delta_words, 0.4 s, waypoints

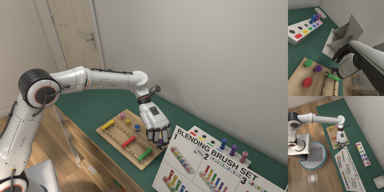R 30 757 619, -7 98 -20, 61 -11 -78, 30, tips 21 41 176, 34 92 178, 9 93 178, -14 57 94, -30 55 84. Camera 856, -3 62 79, 100 4 0

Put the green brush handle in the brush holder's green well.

R left 39 down 5 near 4 tipnear 3 ccw 6 tipleft 11 open 1t500500500i500500500m500500500r500501499l500500500
